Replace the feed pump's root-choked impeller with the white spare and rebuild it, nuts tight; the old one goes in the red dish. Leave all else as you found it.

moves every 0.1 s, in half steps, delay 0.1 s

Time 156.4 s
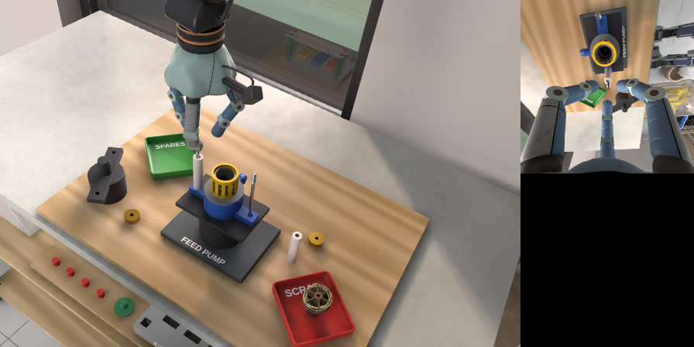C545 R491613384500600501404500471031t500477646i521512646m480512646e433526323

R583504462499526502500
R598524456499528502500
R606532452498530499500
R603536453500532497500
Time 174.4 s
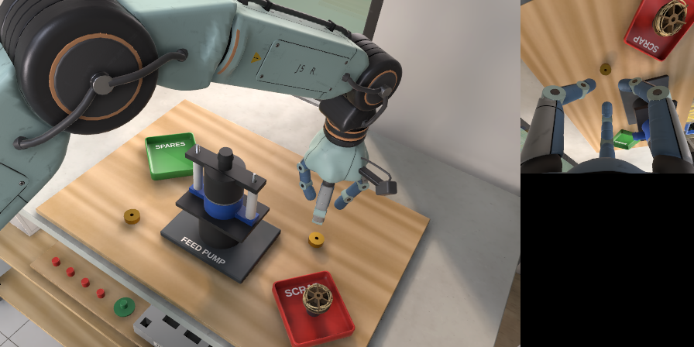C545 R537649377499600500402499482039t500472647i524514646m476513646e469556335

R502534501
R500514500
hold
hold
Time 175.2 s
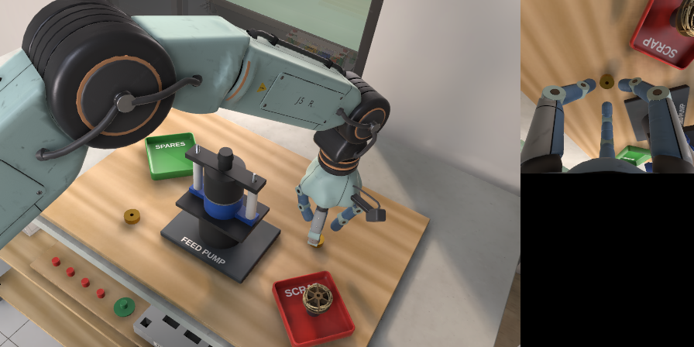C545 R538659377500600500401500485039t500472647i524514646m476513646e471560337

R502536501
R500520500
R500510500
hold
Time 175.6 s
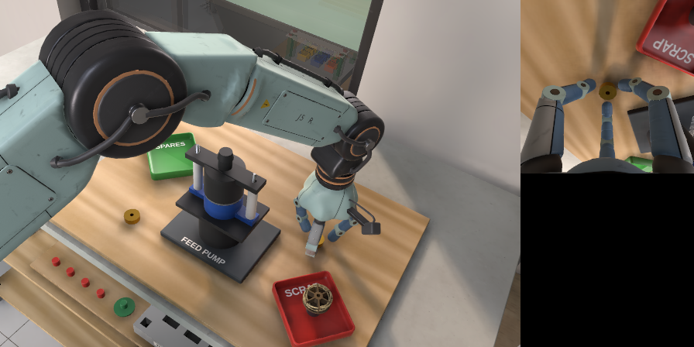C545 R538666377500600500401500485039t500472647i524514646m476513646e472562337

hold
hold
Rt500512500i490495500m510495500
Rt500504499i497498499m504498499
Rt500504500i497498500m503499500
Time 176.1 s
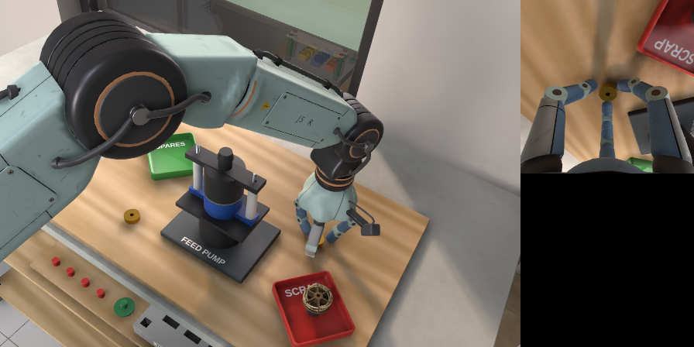C545 R538666377500600500401500485027t500479647i519511646m481511646e472562337

Rt500505500i496497500m504498500
Rt500504501i497498501m503498501
Rt500505500i496498500m504498500
Rt500503498i497498498m503498498
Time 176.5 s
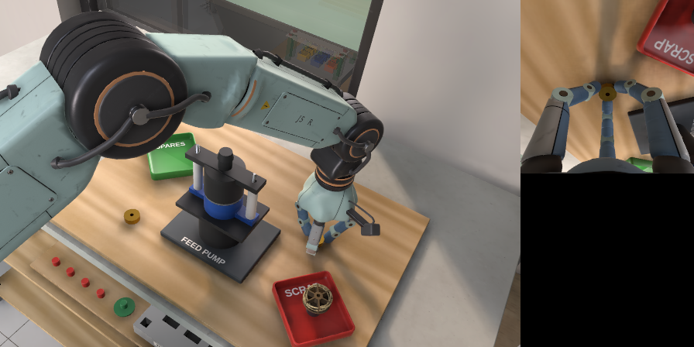C545 R538666377500600500401500485025t500481648i518510647m482510647e472562337

Rt500506496i493496496m507496496
Rt500509495i489493494m511493494
hold
R500492500502502501500
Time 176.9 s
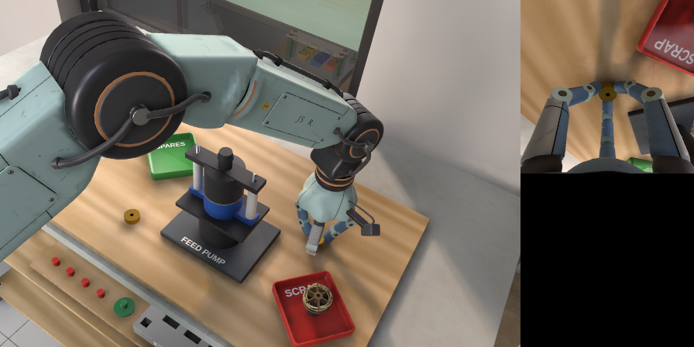C545 R538666377500600500401500485022t500482646i517510646m483510646e472562337

R500478500502504501500i489494495
R498454499500506500500
R496426499500510500500
R488404499500514500500
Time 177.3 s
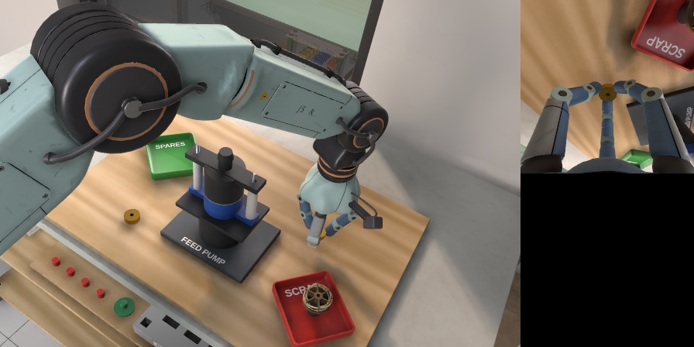C545 R538656377500600500401500490022t500482646i517510646m483510646e470558336

R476394495500516500500
R460394493500516500500
R446400492499516502500
R433408490499516502500
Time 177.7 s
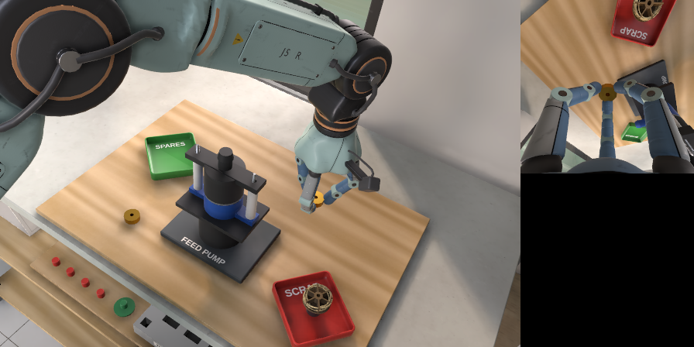C545 R529633376500600501400500502022t500482646i517510646m483510646e459544331

R422414487499516502500
R418428486499516502500
R421444488499514502500
R440468490499510502500
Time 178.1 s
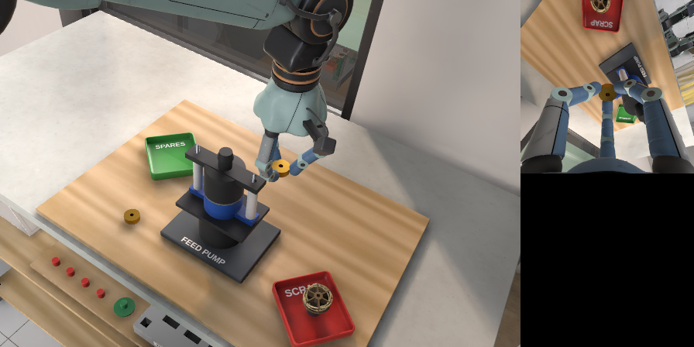C545 R512617373501600500401501514022t500482646i517510646m483510646e444531324

R462496494499506502500
R482508497500504500500
hold
R500502500500500503500
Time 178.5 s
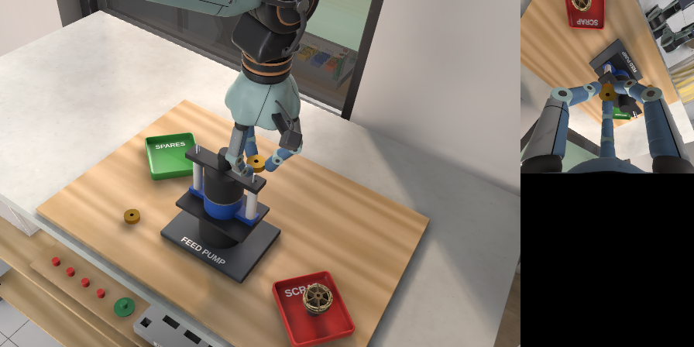C545 R507617372501600500402501517022t500482646i517510646m483510646e440528322

hold
R500500500
R500504500
R500512500
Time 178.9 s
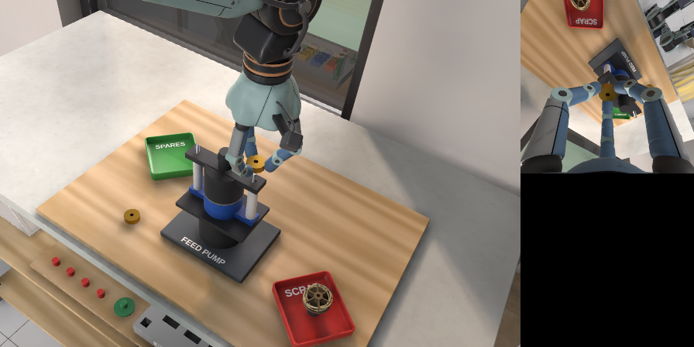C545 R507618372500600500402500517022t500482646i517510646m483510646e441528323

R500518500
R499518502
R500518503
R502516501
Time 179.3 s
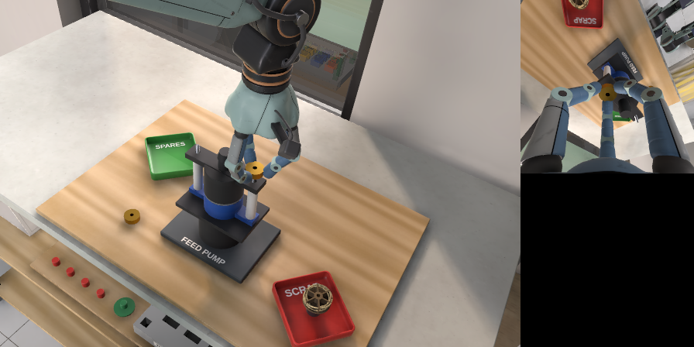C545 R507622372499600500402499517022t500482646i517510646m484510646e442529323

R500512500
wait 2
Rt500506498i491496496m507495497
Rt500502499i497499499m502498499
Rt500499500i501501500m499501500
Rt500498500i502501500m498501500
hold
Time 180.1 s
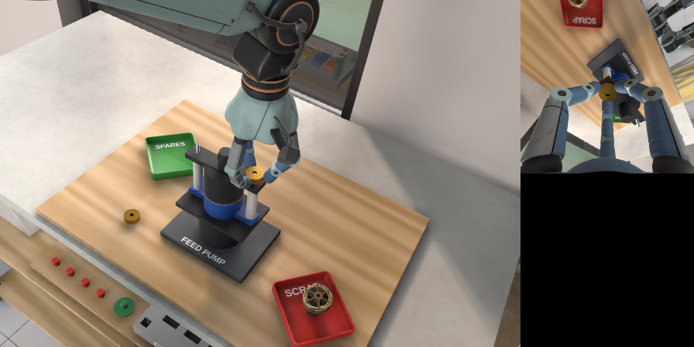C545 R507623372500600500401499517027t500479647i520511647m482511646e442529324

hold
R500498500
R500484500
R498470499498496499500
R498478499498468499500
R499492502500438500500t500499500
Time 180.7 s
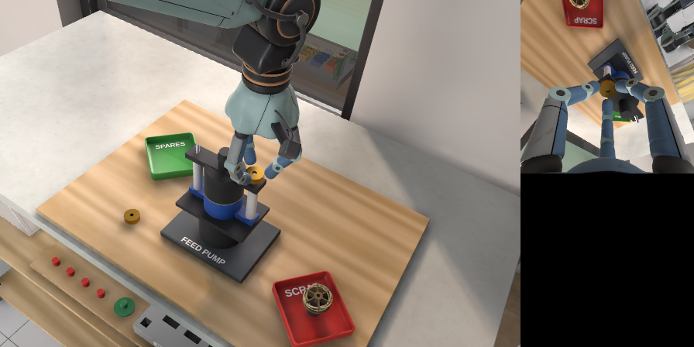C545 R507618372500600500400500507027t500479647i520511646m482511646e441528323

R502500501500428500500m499500500
R500500500500430500500t500498500
R500500500500456500500t500499500
Ri500501500
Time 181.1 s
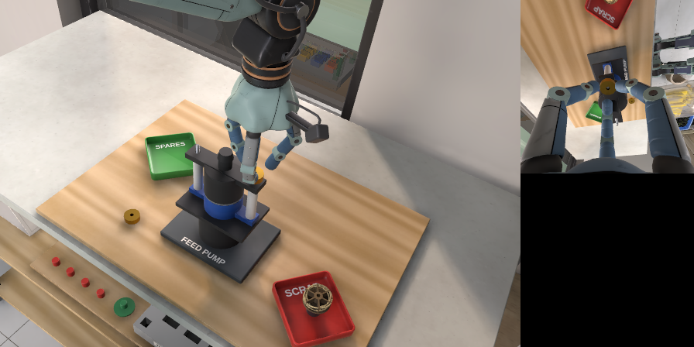C545 R507618372500600500408500461029t500477647i520511646m481511646e441529323

hold
R500500500500500500500
Rt500505500i496498500m504498500
R498502499
R498504499t500505500i496497500
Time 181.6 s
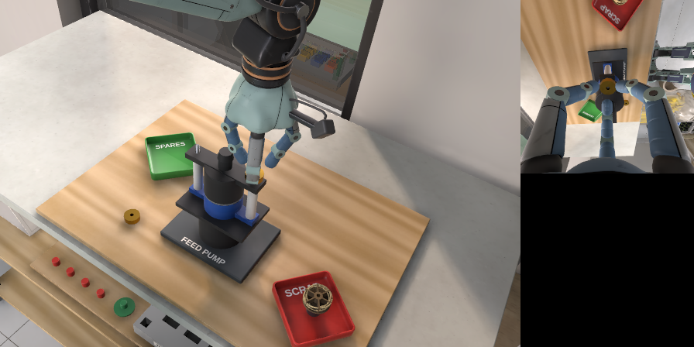C545 R507618372500600500408500460025t500480647i518511647m482510646e441529323

R500504500t500502499i498498499m502499499
R502506501t500505498i493496497m506496497
R500510500t500502499i498499499m502499499
R500512500500508500500t500504499i495497498m505497498
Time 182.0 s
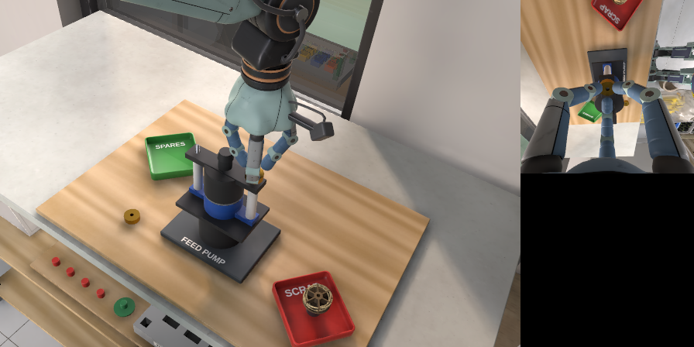C545 R507620372500600500408500461014t500485645i513507645m487507645e441529323

R500510500500550500500t500506498i493496497m507496497
R502510501500594500500m508496497
R500508503502616501500t500496502i503503503m496503503
R498506503502620501500t500494502i505505504m493504504
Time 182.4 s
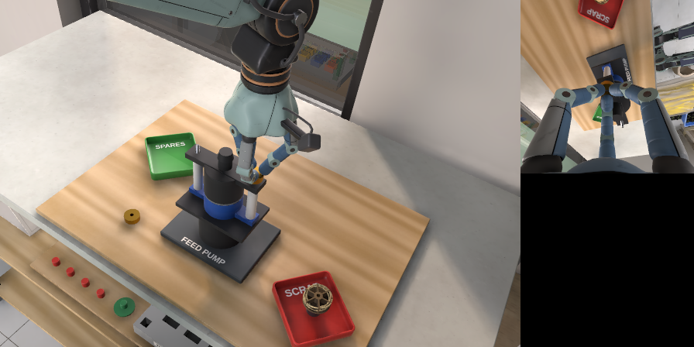C545 R507620372500600500400500507004t500488644i510504643m493504642e441529323

R499506502502618501500t500493503i506506505
R499508502502620501500t500493503i506508505m493504503
R499508502500620503500t500497501i506509505m493504503
R499508502500620503500t500501500i507510506m492504504
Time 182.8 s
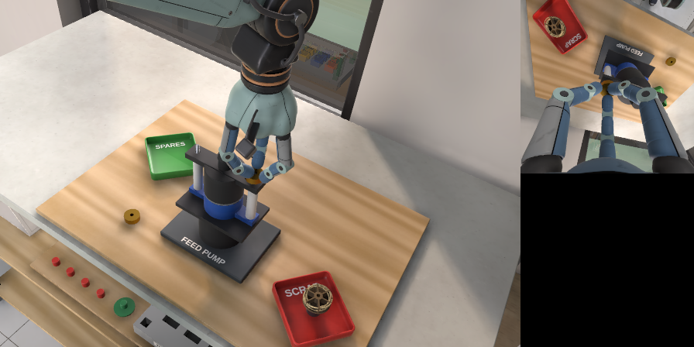C545 R507620372501600500443500582013t500481648i511503644m490507644e441529323

R498510503500620500500t500502499i508512506m492504504
R498510503500620500500t500502499i509513505m491504504
R499510504500620503500i510514505m491504504
R502510504500620503500i511515506
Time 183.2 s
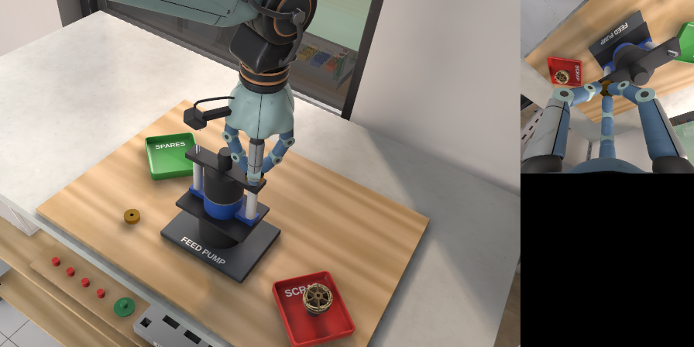C545 R507620372500600500540500592014t500483647i512506645m488507645e441529323

R503510502502620501500m491504504
R502512501502620501500i511512505m491505504
R502512501502620501500i511511505m492506504
R502512501499620502500i512510505m492506504
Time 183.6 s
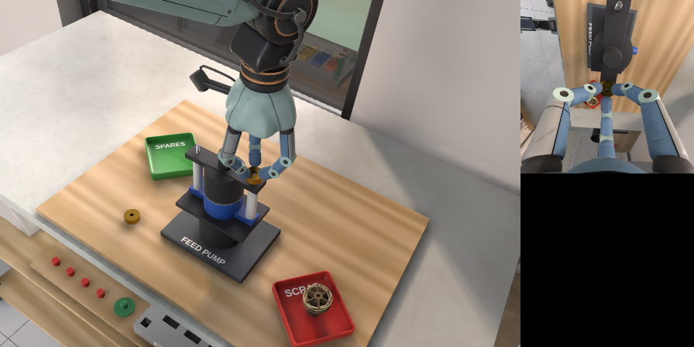C545 R507620372500600500593500537017t500483646i513510646m486507646e441529323

R502512501499620502500i502499500
R500512500502620501500i494492497m491506505
R500512500502620501500i493491496m491506505
R500512500502620501500
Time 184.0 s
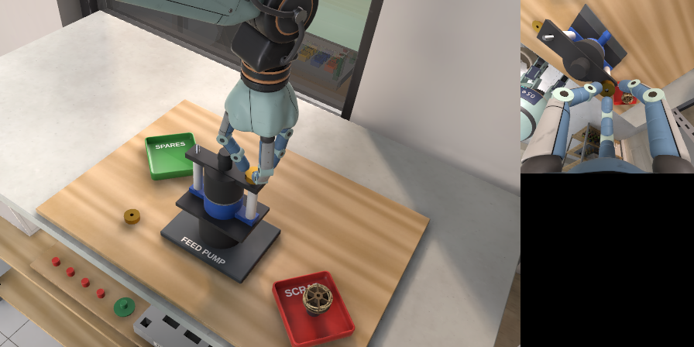C545 R507620372501600500580499441020t500483646i517511648m487509646e441529323

R499512502502618501500i497497499m490505505
R499512502502620501500m489505505
R499512502502620501500
R500512500502620501500m488503506
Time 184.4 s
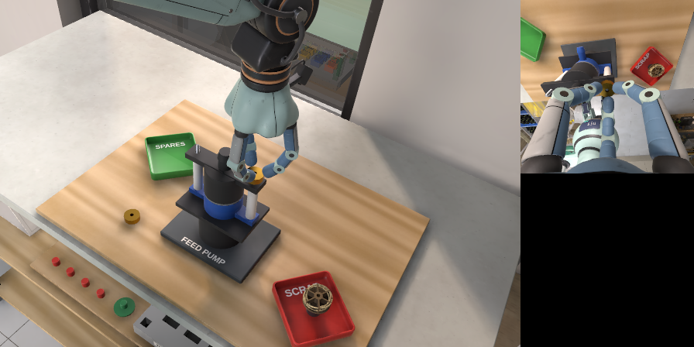C545 R507620372500600500515500401018t500483646i515509647m487510646e441529323

R500512500502620501500
R499512502502612501500m487503506
R499512502500570500500
R499512502500526500500m486503505
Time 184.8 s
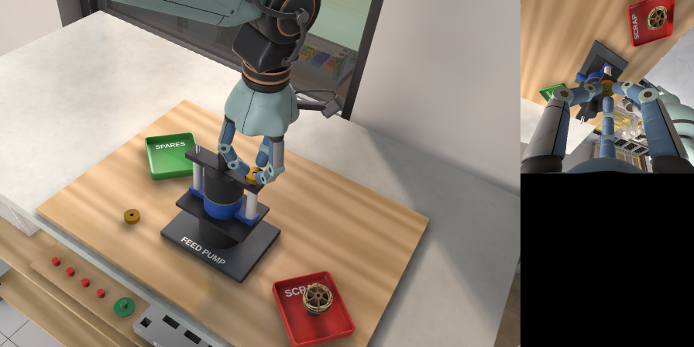C545 R507620372500600500436500423017t500483646i514509647m488509646e441529323

Rm485503505
hold
Rm484503505
hold
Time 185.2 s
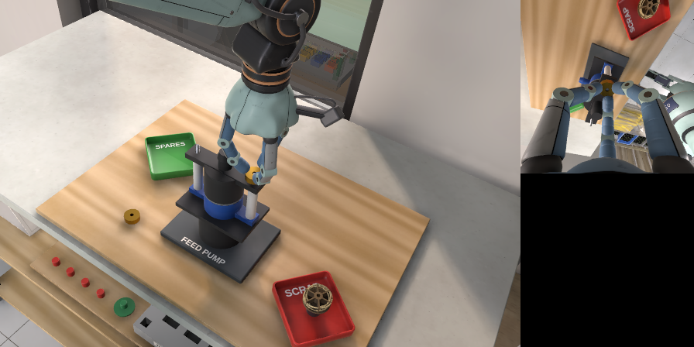C545 R507620372499600501434500425017t500483646i514509647m488508646e441529323

Rm484504506
Rm483504506
R500506503t500498500i502501500m481505505
R499498502m480506505
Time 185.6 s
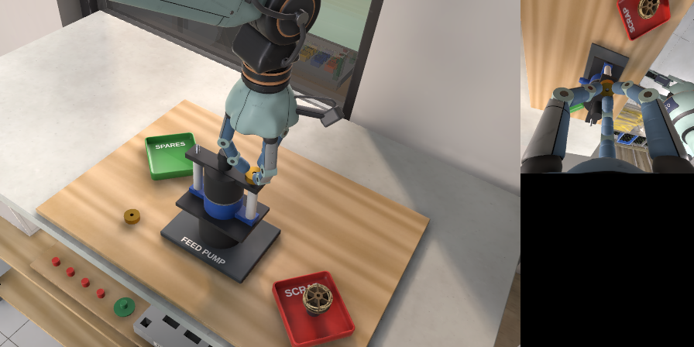C545 R507620372499600501434500425019t500483646i514509647m484508648e441529323

R500490500498474499500m500501499
R500492500500426497500m510498496
R500496500501392498500m513497496
R500500500500382500500
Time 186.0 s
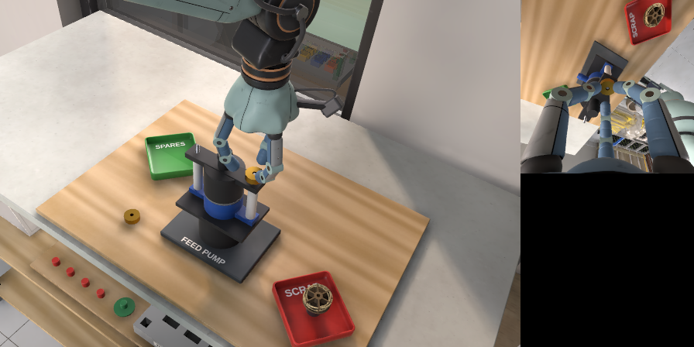C545 R507619372500600500476500403025t500481646i516510647m479511648e441528323

R500500500498382499500
R500500500498382499500
R500500500500380500500
R502500501500380500500
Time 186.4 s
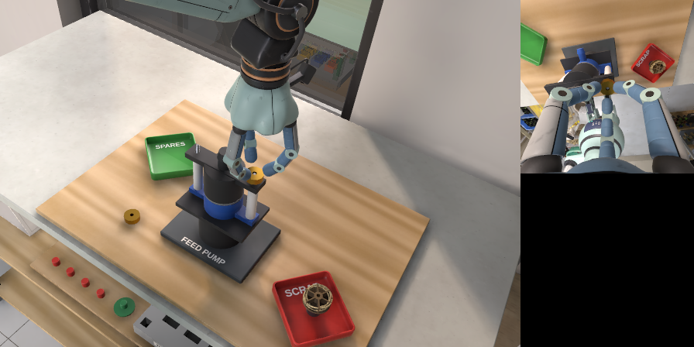C545 R507619372500600500551500414022t500481646i516510647m483510647e441528323

R500500500500382500500
R500500500498382499500
R500500500498382499500
R500500500500382500500
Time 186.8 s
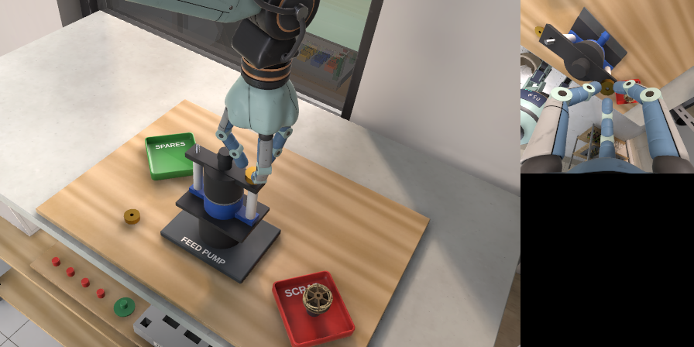C545 R507619372500600500599500487022t500481646i516510647m483510647e441529323

R500500500500380500500
R500500500498382499500
R500500500498382499500
R500500500500382500500
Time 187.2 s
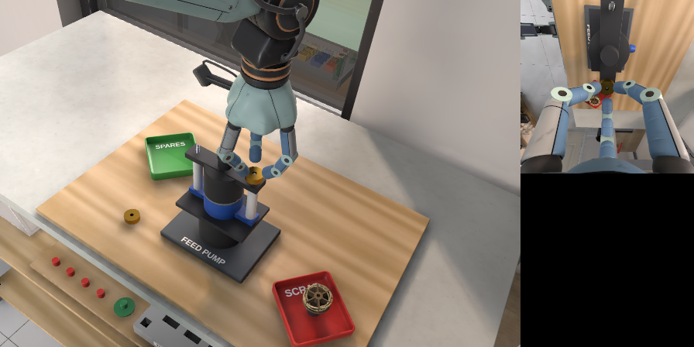C545 R507619372500600500572500570022t500481646i516510647m483510647e441528323

R500500500500384500500
R500500500498382499500
R500500500498380499500
R500500500498382499500
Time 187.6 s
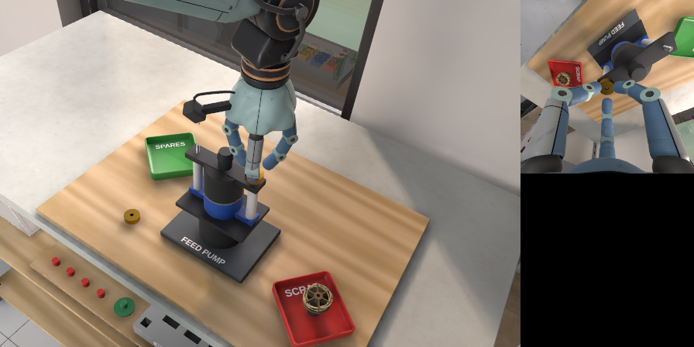C545 R507619372500600500491500600022t500481646i516510647m483510647e441528323

R500500500500382500500
R500500500500384500500
R500500500498384499500
R500500500498382499500
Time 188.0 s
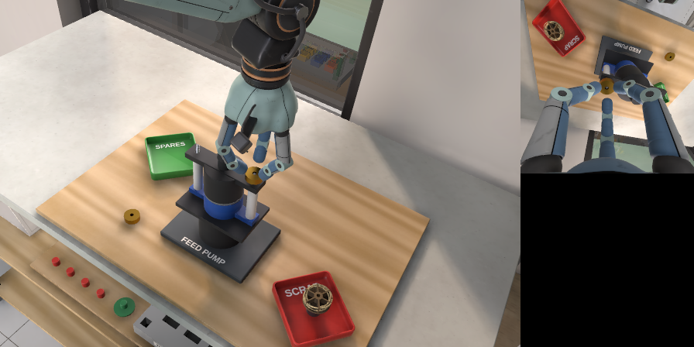C545 R507619372500600500416500555022t500481646i516510647m483510647e441528323

R500500500500382500500
R500502500500382500500
R500502500500408500500
R500500500500456500500
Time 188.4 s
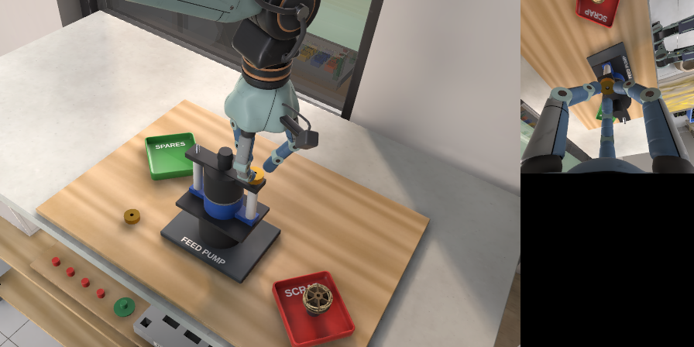C545 R507619372499600500406500465022t500481646i516510647m483510647e441529323

hold
hold
hold
R500510500t500502499i497498498m504498498
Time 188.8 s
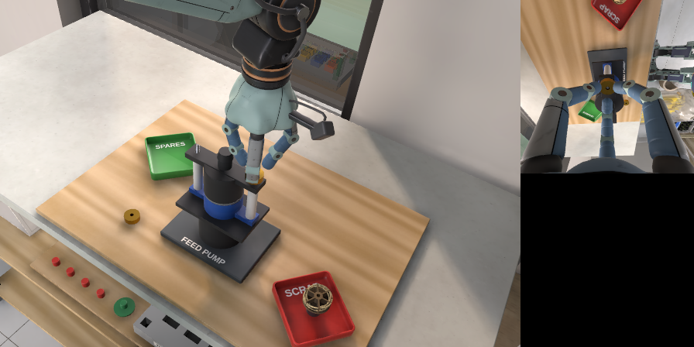C545 R507619372500600500408500461022t500481646i516510647m483510647e441529323

R500520500501508498500t500505498i493496496m508495496
R500514500501550498500t500501500i498498499m503499499
R500506500500594500500t500503499i495497499m505497498
R502508501499614502500t500503499i493497498m506496498
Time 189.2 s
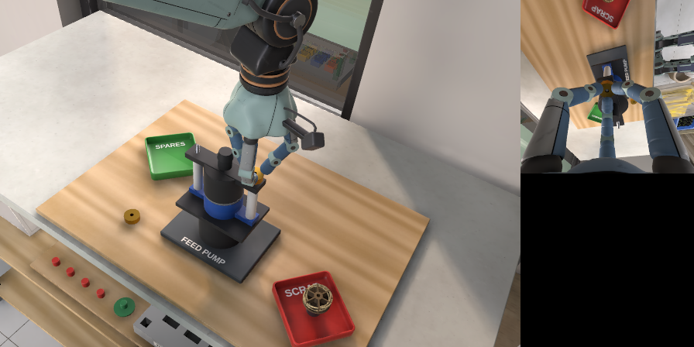C545 R507621372501600500400501496017t500484645i515507645m486509645e441529323

R502508501500620503500t500504498i492497497m507495497
R502508501502620501500t500505498i490496496m508495496
R502508501500620500500i490496496m509495496
R502508501500620500500
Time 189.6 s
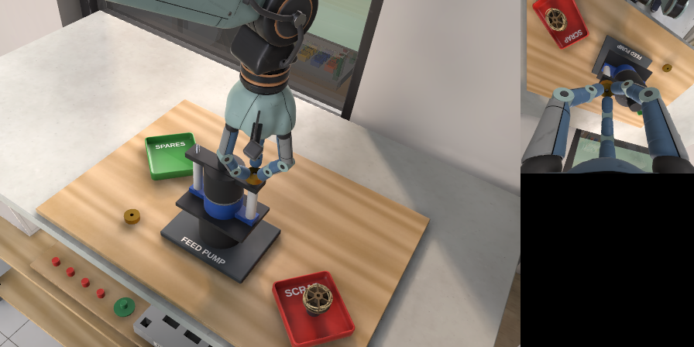C545 R507620372500600500435500576014t500486645i514506645m487508645e441529323

R500508500502620501500
R500508500502620501500
R500508500500620503500
R500508500500620503500
